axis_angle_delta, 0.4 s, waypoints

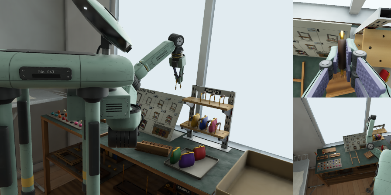R 662 427 1161, 27 21 -94, 62 -78 0, 10. Base. Camera 41 -798 1354, 32 92 -23, 95 -31 6

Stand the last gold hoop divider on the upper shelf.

position: 0.0 0.0 0.0; rotation: -0.63 -0.67 -0.39 0.1; gripper: 0.0
base: 0.1 -3.1 -3.8
